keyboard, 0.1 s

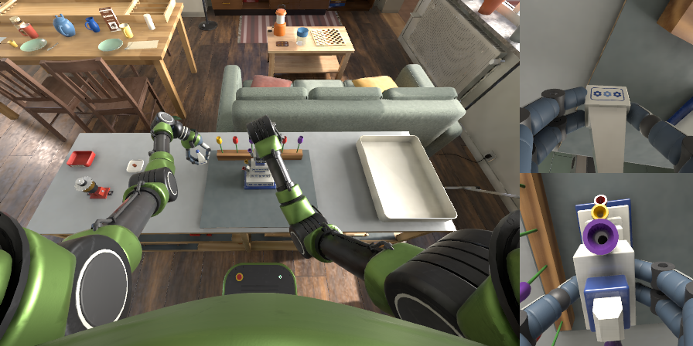R 7 693 485, 1 100 -1, -1 -1 -100, 36, tips 0 -26 145, 12 27 146, -12 27 147. L -280 805 533, 18 96 -23, 94 -9 33, 30, tips 0 24 145, 12 -24 146, -12 -23 146. Base. Head 0 60. Camera 1734, 0 87 49, 100 0 0

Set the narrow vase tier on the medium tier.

R> x15 L> x15 thumb 0 -1 -1 index 0 -1 1
